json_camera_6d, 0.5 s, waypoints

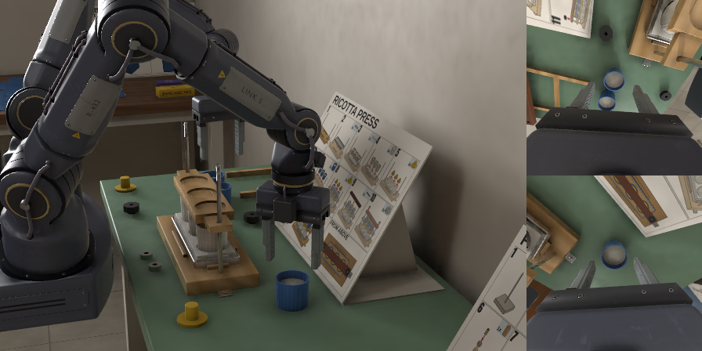R 48 133 1332, 1 95 33, 91 13 -38, 71. L -89 -52 1728, 1 95 32, -90 14 -40, 71. Base. Camera 645, 0 -95 -32
{"right": {"position": [0.048, 0.133, 1.332], "rotation": [0.404, -0.300, 0.864, 0.915, 0.126, -0.384], "gripper": 0.071}, "left": {"position": [-0.089, -0.052, 1.728], "rotation": [0.426, 0.285, -0.858, -0.905, 0.144, -0.401], "gripper": 0.071}, "base": [0.000, 0.000, 0.000]}

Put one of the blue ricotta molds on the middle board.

{"right": {"position": [0.049, 0.134, 1.332], "rotation": [0.404, -0.300, 0.864, 0.915, 0.126, -0.384], "gripper": 0.071}, "left": {"position": [-0.098, -0.005, 1.762], "rotation": [0.439, 0.288, -0.851, -0.898, 0.148, -0.414], "gripper": 0.071}, "base": [0.000, 0.000, 0.000]}
